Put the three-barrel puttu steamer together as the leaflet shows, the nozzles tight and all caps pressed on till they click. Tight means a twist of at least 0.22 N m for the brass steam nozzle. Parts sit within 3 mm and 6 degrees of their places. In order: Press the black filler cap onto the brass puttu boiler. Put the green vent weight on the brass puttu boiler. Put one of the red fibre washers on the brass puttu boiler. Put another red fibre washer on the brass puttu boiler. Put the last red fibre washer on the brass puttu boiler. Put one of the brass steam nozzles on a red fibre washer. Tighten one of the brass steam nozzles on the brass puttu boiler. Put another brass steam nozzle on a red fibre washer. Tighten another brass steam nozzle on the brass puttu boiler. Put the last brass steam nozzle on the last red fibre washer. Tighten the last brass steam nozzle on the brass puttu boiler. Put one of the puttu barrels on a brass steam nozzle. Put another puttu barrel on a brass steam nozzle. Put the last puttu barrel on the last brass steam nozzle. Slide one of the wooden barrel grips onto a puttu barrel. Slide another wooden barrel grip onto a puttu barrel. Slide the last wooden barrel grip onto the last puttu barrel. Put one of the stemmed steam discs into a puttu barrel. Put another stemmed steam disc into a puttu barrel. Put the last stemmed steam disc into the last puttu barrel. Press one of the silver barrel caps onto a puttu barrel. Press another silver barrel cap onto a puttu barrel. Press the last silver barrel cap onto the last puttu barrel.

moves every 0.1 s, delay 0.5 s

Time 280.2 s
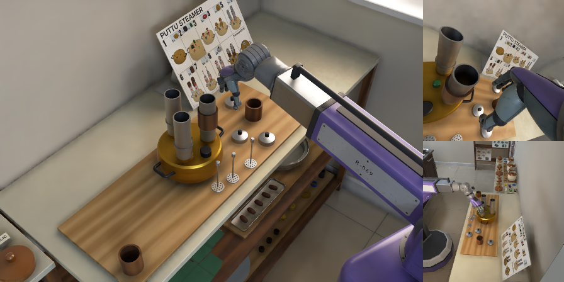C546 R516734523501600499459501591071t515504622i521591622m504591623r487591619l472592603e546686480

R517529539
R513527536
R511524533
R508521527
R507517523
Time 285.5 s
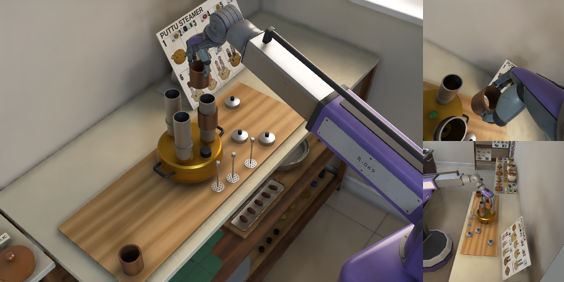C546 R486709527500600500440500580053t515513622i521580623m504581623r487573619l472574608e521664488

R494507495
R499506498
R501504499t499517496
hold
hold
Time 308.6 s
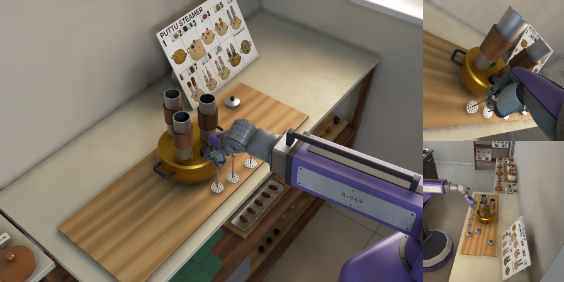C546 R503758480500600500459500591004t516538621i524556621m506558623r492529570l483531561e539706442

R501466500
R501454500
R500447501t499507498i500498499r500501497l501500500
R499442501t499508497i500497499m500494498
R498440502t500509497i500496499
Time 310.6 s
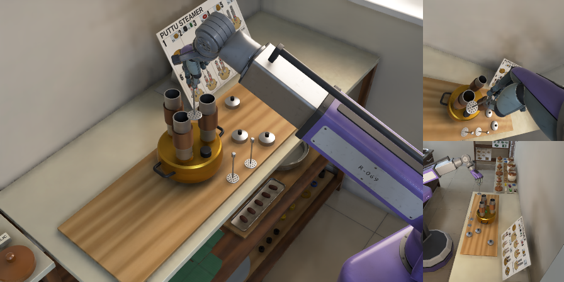C546 R486690488501600500459500591004t515537622i523555621m506558624r492529567l483531559e520649452

Rt500505498m500496498
Rt500506498m500495498r500500497
Rt500510496i499496499m500493497r500500497l501500499
Rt500511496r500499496l501500497
Rr500499496
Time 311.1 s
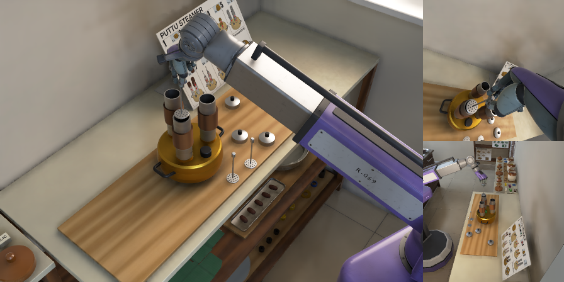C546 R479693491500600500459500591004t515537622i523556621m506558624r492530573l483531565e514652455

Rt500507497i499498499m499494497r500500496l501500497
Rr500500497
Rr500500497
hold
R501501501
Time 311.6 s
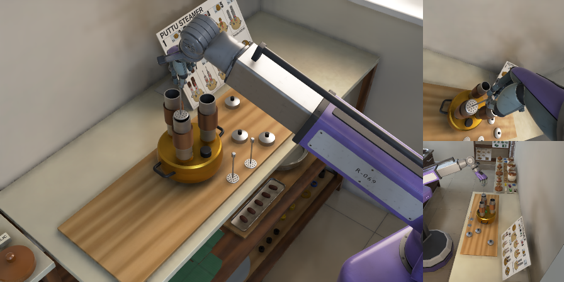C546 R479694491500600500459500591003t516538622i523555621m507557623r492529569l483531561e514652455

R501502502
R502504502
R502506501
R501511500
R501516499501500499500
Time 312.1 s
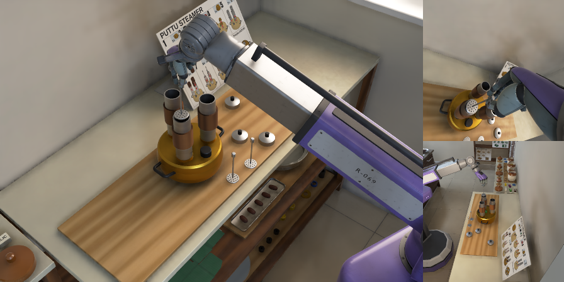C546 R479694491500600500459500591003t516538622i523555621m506557623r492529565l483531557e514652455

R500524498
R500530498501500499500t499508498i500498500
R500534499501500499500
R501534500
R501533500t499508497i500497499r499500498
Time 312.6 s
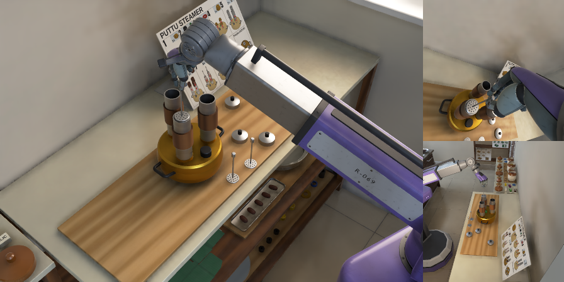C546 R479698492500600500459500591003t516538622i523555621m506557623r492529565l483531557e514657455

R502530499t499506498
R502521499t499505498i500499500m500495498r499501499l500500502
R502513499t499503498m500496498r500501501l501500503
R501505500t499503499i499500500m501497499r500501503l501501505
Rt499502499i500501500r500501504l501501505
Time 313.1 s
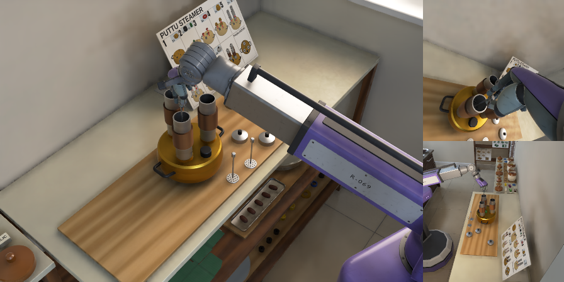C546 R478714492502600502459499591003t515538622i523555621m506557623r492529565l483531557e514671454

Rm500498499r499500504l500501505
Rr499500503l500500505
Rt500503499r500500502
Rt500501500m500499500r500501500l500500501
Rt500499500m501500500r500500498l500500498
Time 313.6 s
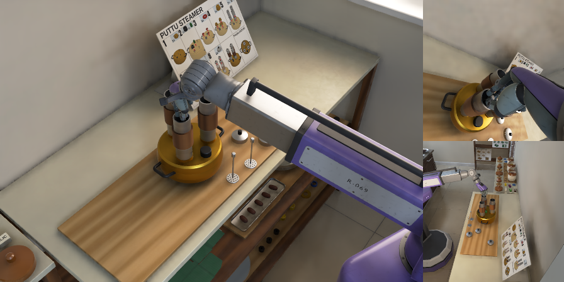C546 R478722492502600502459499591004t515537622i524555621m506557623r492529568l483531560e514676454

R502497500i500501500m500501500
R502496500t500499500m500501500
R501495500t500499500i500502501m500502500
R501495499t500496500i500506501m500505500r500501503l501500503
R501496499t500497500m500504500r500500504l501500505
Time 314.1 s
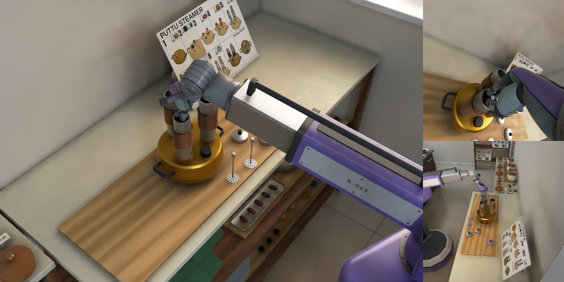C546 R478722492502600502459499591006t515536622i524556622m506558623r492530572l482531564e514676454

Rr500500505
Rr500501503l500500504
Rr500501502
Rl500501502
R502498500i500501500r500500501
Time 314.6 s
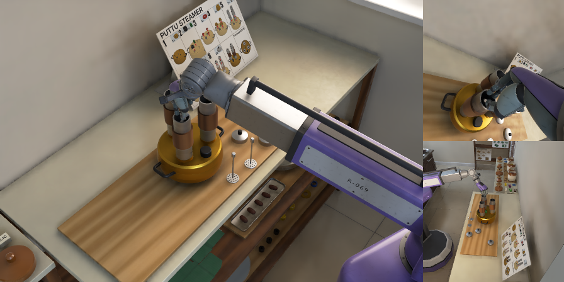C546 R479720491502600502459499591013t515533622i524560622m507562623r492530573l482531564e514675454

R502493500t501499500m500501500l500501501
R505489500500501500500i500501500l500501501
R517488498500503500500t500499500l500501502
R531492497500505500500
R544503495499509501500
R551514495499512501500
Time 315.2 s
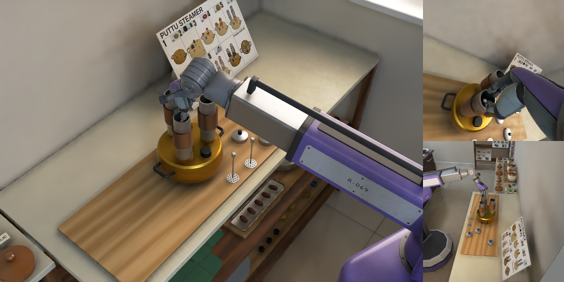C546 R479720491502600502459499591016t515532622i524563623m506563623r492531578l482531569e514675454

R552524494499513500500
R549530495500513500500
R541536495500513500500
R533539496500512500500
R523540498499510500500
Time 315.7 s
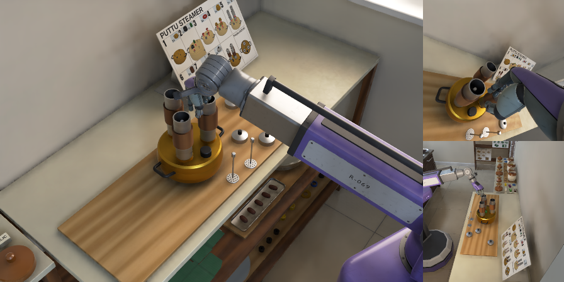C546 R491718490501600501468499595017t515531622i524564623m507564623r492531578l482532570e522673452

R516539499499507500500
R510534499500504500500
R506529499
R504521499
R502515500
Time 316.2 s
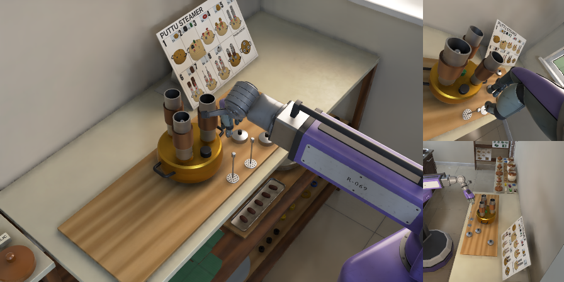C546 R511735488500600500488500599018t515531622i524564623m507564623r492531578l482532570e538686447

R502509500
R501506500
hold
hold
hold
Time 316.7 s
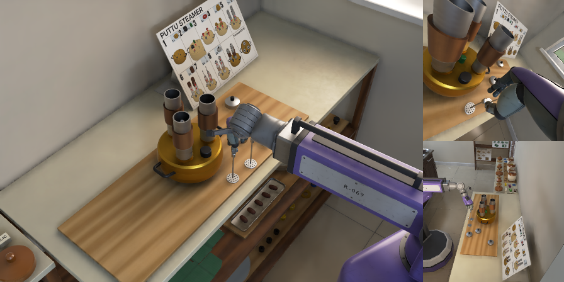C546 R515751488500600500493500600018t515531622i524564623m507564623r492531578l482532570e541700446

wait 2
R501504501
R501509501
R501513501
R501512500t500503500i500497500m500497500
R501508500t500506500i500494499m500494500
Ri500494499m500494500
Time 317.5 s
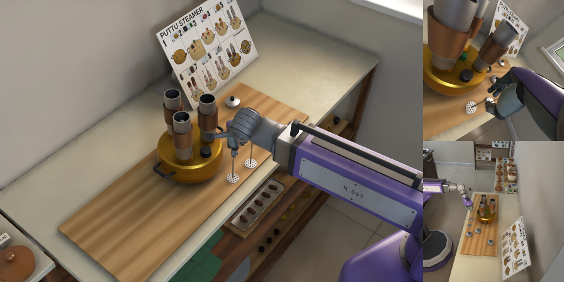C546 R515752488500600500493500600018t515531622i524564623m507564623r492531578l482532570e541702446

R502501500t500503500i500499500m500498500
Rt501505498i499498499m500496498r500500498l500500499
Rt501508496i499496499m499494497r500499496l501499497
R501499500t500504498i500498499m500496498l501499496
Rt500504499i500498500r500499496l501499496
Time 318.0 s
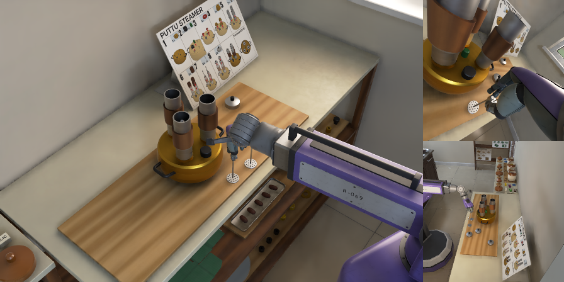C546 R515758488500600500493500600012t515534622i524561623m507561623r492531578l482532570e541706446

Rt500505499r500499496l501499496
Rt500507498i499498500m499496499r500499496l501500496
Rm499496498r500499496l501500496
Ri499496499m499494498r500499496l501500497
Rr500499496l501500497
